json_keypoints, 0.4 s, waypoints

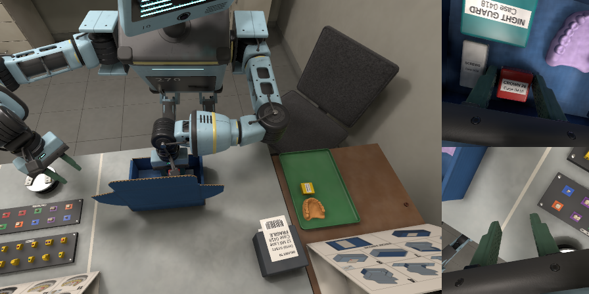R 515 -305 957, 9 28 -95, 76 -64 -12, 40. L 475 -23 838, 15 1 -99, 8 -100 0, 49. Base. Camera 848 93 1607, -54 6 -84, 5 100 4
{"right": {"points": [503.9, -339.6, 1071.3, 491.9, -286.1, 960.4, 537.1, -324.7, 953.1]}, "left": {"points": [457.5, -24.4, 956.3, 477.9, -57.0, 837.6, 472.8, 11.5, 837.7]}, "base": [0.0, 0.0, 0.000]}

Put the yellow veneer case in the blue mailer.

{"left": {"points": [457.6, -24.4, 969.9, 478.1, -59.6, 851.1, 472.6, 14.0, 851.3]}, "base": [-0.1, -0.1, 0.000]}
